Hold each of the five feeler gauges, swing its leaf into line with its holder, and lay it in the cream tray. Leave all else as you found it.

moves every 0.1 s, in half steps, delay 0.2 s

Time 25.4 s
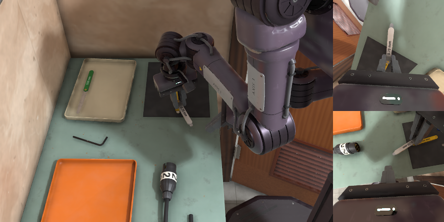C547 R523710427443582508513500599000e642652424 L505712453510599505410512458013e547653381

L505498496499480502500
L504500498500492500500
R501500498
L503498499500500500500
hold
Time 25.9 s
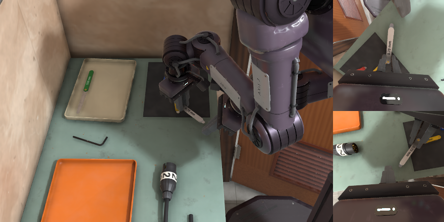C547 R521712427443582508513500599000e640652424 L507712452508599508427512433013e550652381

hold
R497502512
R492506525
R498504524
R508500514
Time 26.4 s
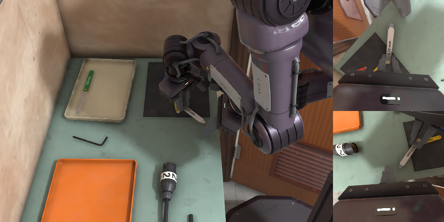C547 R520713428443582508513500599000e640652424 L507712452508599508427512433013e550652381

R520498514
R526498520
R526500522 L502498497500510500500
R523500525 L499500497500528500500
R515502525 L496500495500556500500
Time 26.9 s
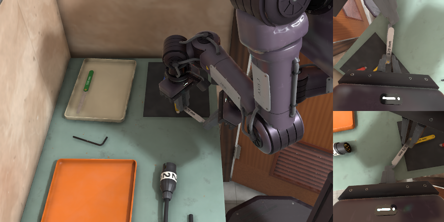C547 R523713434443582507513500599000e642653426 L507712452508599508427512433013e551652381

R506502522 L494498494500582500500
R504504521 L491498495500600500500
R506502525 L488498497500612500500
R510500527 L488498500500616500500
R510498527 L491498504500616500500
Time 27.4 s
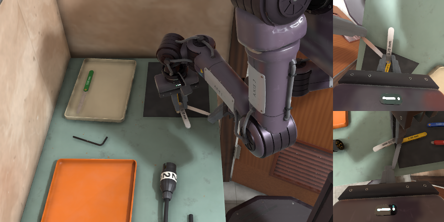C547 R526714441443582507513500599000e645652427 L505712451511599502401511487013e546653378

R509498524 L493498505500610500500
R508500521 L494498506500602500500
R506500517 L496498507500590500500
R504500516 L498498508500578500500
R504498514 L499498506500560500500
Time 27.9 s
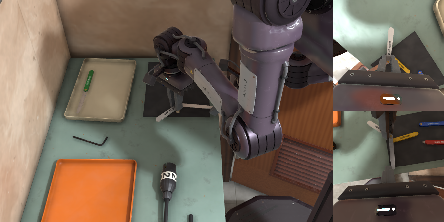C547 R528714448443582507513500599000e647652428 L502712452507599490441512580013e539653378

R504500509 L501498503500544500500
R503500506 L502498501501530498500
R502498504 L502498501501518498500
R502498501 L502498501500510500500
hold
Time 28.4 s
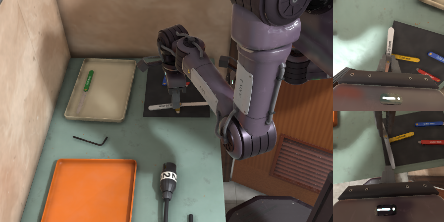C547 R529714451443582507513500599000e647653429 L502712454501599488490512599013e537653377

L501500498502502501500
hold
L503498499
hold
R505496499
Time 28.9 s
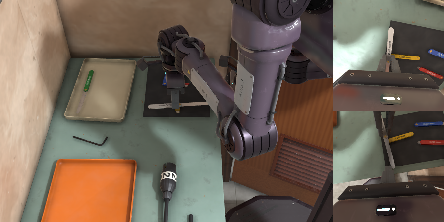C547 R529714451443582507513500599000e647653429 L501712454501599489495511599013e537653377

R524488491 L497498501499502502500
R542478483 L492498502499508502500
R538472474 L473498510500524500500
R524470467500502500500 L450498522500540500500
R504478465500504500500 L424498534500558500500
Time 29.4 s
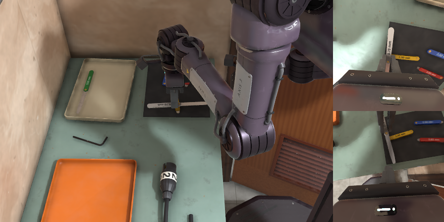C547 R533712450443582507513500599000e652652428 L500712454500599488498512599013e536653378

R486488464500506500500 L404498541500572500500
R477494468 L399498543500578500500
R478498473500502500500 L399498543502580501500
R486498480502502501500 L400498544502580501500
R494498487 L403496543502578501500
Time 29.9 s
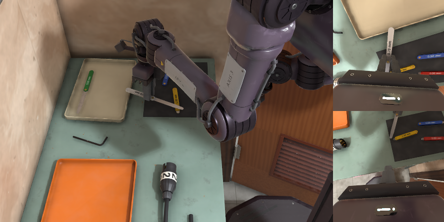C547 R533707441444582509516500599000e653651427 L479712464494599490552512585013e527653391

L403496543502578501500
R501498498 L403496543500578500500
L413498537500568500500
L428500532502558501500e426446540
R503500499e496500491 L450512522502542501500
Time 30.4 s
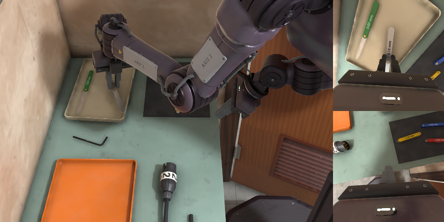C547 R531707438443582510517500599000e651652427 L452712476489599497596511526013e508645406

Re496498491 L467522513502528501500
L484524507501516503500
L493520500501506503500
L501514498
L503506499500500500510
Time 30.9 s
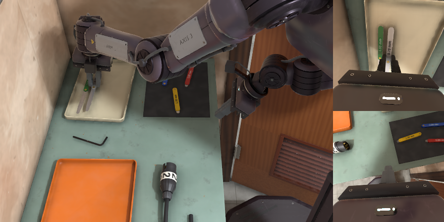C547 R530707438443582510517500599000e651651425 L438717482489599501599511490013e495633415

L503502499500500500506
hold
hold
hold
hold
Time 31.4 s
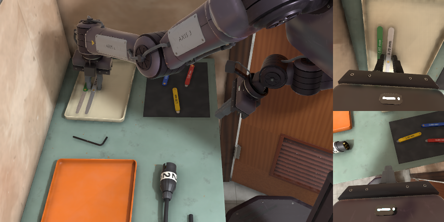C547 R531707438443582510517500599000e651651425 L438719482489599501599511489023e494633416

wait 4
L505496499
hold
hold
hold
L503478499
L507462500500500500509
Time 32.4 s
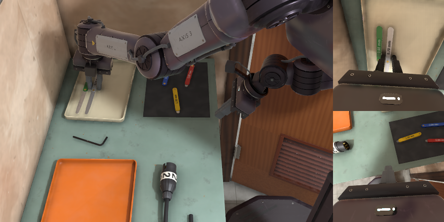C547 R530707438443582510517500599000e651651425 L438719482489599501599511489019e494633415

L528464500
L555476505500502500500
L583482509500504500500
L601488510499504502500
R503498499 L609494513499504502500
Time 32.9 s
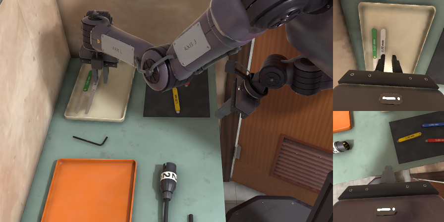C547 R530707438443582510517500599000e651651425 L446712483488599502599512488020e498637411

L609498512500506500500
L609498512
L607498511500504500500
L598500511500504500500
L583500509500504500500
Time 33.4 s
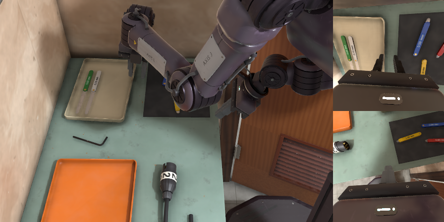C547 R531707438443582510517500599000e651651425 L475711487488599502598513484028e512647405

L563502507
L545504506500502500500
L526506503
L513506501
hold
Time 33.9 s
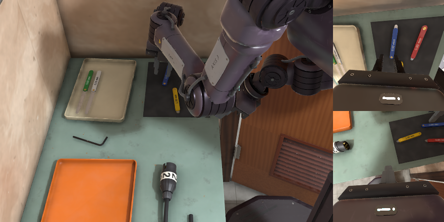C547 R531707438443582510517500599000e650651425 L493712489487599503597513481028e519650402

L504500498
hold
L503498499
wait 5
L500498500
hold
hold
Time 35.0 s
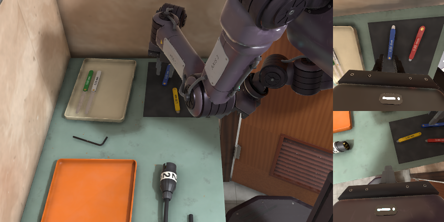C547 R531707438443582510517500599000e650651425 L494713489488599503597513481028e519650402

hold
L500516496500502500500
L501534494500504500500
L502534497
L501524498
L502512501
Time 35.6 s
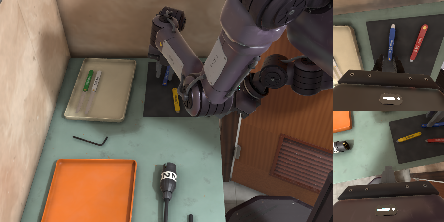C547 R531707438443582510517500599000e650651425 L493717488488599503597513480028e518649402

hold
L503504499500500500496
hold
L503504499500500500496
hold
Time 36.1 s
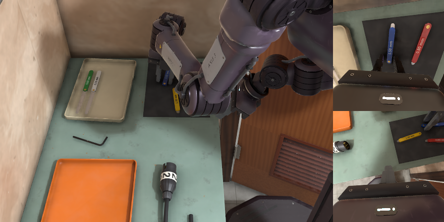C547 R531707438443582510517500599000e650651425 L493720488488599503597512479028e517649402

L497502501502498501496
hold
L498502499501500503496
hold
L501502498500500500496
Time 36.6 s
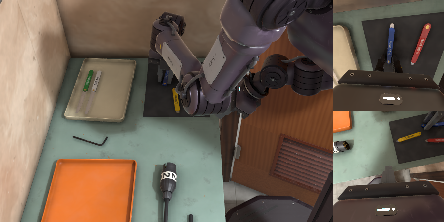C547 R531707438443582510517500599000e650651425 L494720488489599503597512480021e517649402

hold
L500502500500500500496
hold
L498502499501500503496
hold
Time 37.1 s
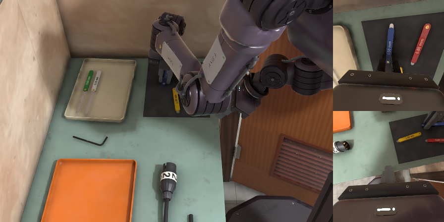C547 R531707438443582510517500599000e650651425 L494720488489599502597512479014e517649402

hold
hold
L498494499
R498500499 L499484497500496500500
R496498500 L503472495500482500500
R494498499 L507466492500464500505
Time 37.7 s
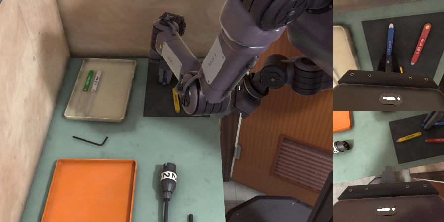C547 R531707438443582510517500599000e650652425 L493720488488599503597512479013e517649402

R494498499 L508470486500442500500
R493498500 L507478483500424500500
R493500500 L510484483500414500500
R492500502 L508490482500410500500
R492498502 L509496480499408502500
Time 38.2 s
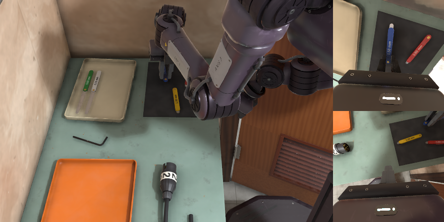C547 R528707438443582510517500599000e648652425 L494713486488599498597512522013e522651401

R493498500 L509498480499408502500
R493498500 L511498481500408500500
R493498500 L510498483500408500500
R493500500 L508498482500408500500
R493500500 L508498479500408500500
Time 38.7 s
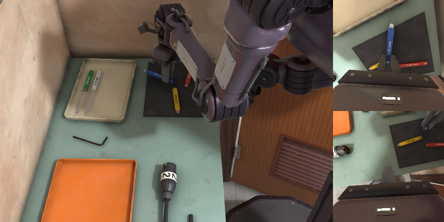C547 R526707439443582510517500599000e646652426 L496712481495599489545512589013e527652401

R492498502 L509498480500408500500
R491498499 L510498483500410500500
R491498499 L508500482499410502500
R493498500 L509500480499408502500
R492498502 L509498480500408500500
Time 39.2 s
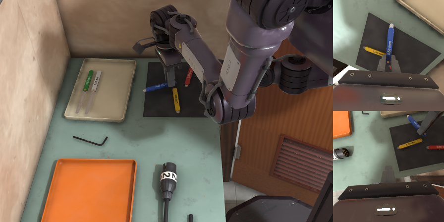C547 R523707439443582510517500599000e643652426 L498712476505599489460512591013e531652400

R492500502 L508498482500408500500
R490502501 L508498482499408502500
R490504501 L510498483499410502500
R488508500 L511500481500410500500
R488512500 L508500482500410500500
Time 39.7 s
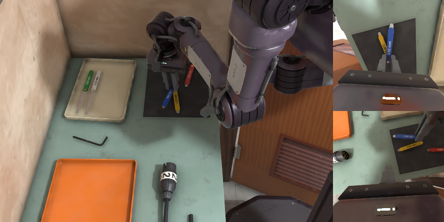C547 R520707440443582510517500599000e640653426 L500712471512599497404512526013e535653397

R487512502 L507498483499420502500e522502490
R489514503 L508498486499434502500
R492512502 L506498490500452500500
R495510501 L504498493500466500500
R498506499 L503498495500480500500
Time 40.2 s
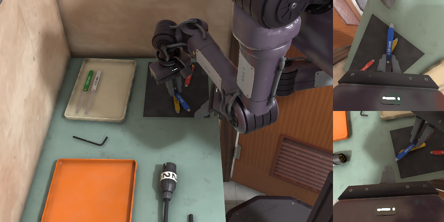C547 R516711440443582510517500599000e636653426 L502712466510599506414512451013e541653394

R501502498 L502500497500492500500
R501500498
hold
hold
R496502511
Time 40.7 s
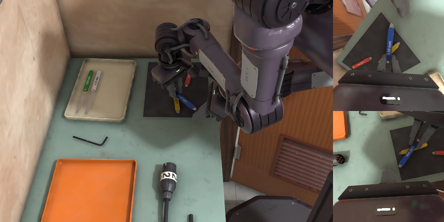C547 R515712441443582510517500599000e635653426 L502712465509599508424512436013e544653394

R491506523
R497504521
R507500516
R520498514
R527498518
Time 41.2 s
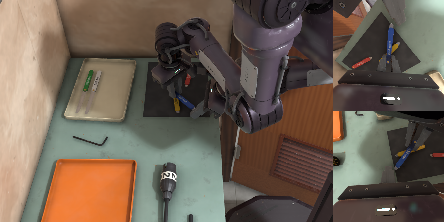C547 R514713445443582510517500599000e633653427 L502712465509599508424512437013e544653395

R529498522 L503498499500510500500
R525500524 L501498498500526500500
R516502523 L496498495499556502500
R507504520 L492498493500582500500
R504502521 L490498494500600500500
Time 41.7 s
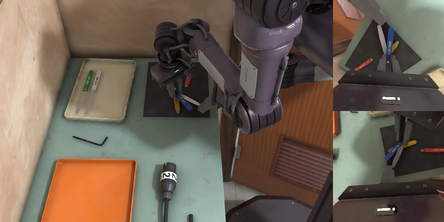C547 R520713450443582510517500599000e638653428 L502712465510599506415512449013e543653394

R506502525 L489498498500612500500
R512500528 L490498501500616500500
R513500526 L491498504500616500500
R512498523 L493498505500612500500
R510498522 L493498508500604500500
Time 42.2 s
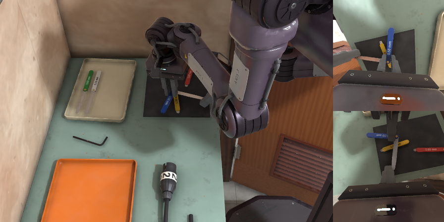C547 R522714457443582510517500599000e639653429 L499712465510599495411512545013e536654391

R506498517 L494498506500590500500
R504500516 L497498505501576498500
R504498514 L499498506501560498500
R504498509 L501498505500544500500
R501498505 L501498503500528500500
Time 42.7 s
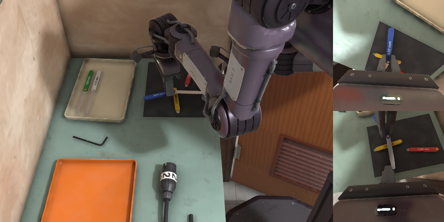C547 R523714462443582510517500599000e640653430 L497712467503599489477512597013e532653391

L502498501502518501500
R502500501 L502498501502510501500
hold
hold
R503498499 L503498499500500500500
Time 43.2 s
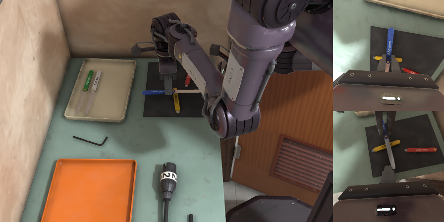C547 R523714464443582510517500599000e639653430 L497712468500599489498511599013e531653391

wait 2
R524486491 L500498500499504502500
R544476484 L493498500499510502500
R546470490 L474498505500526500500
R534472501 L449498512500548500500
R516480512 L424500518500572500500
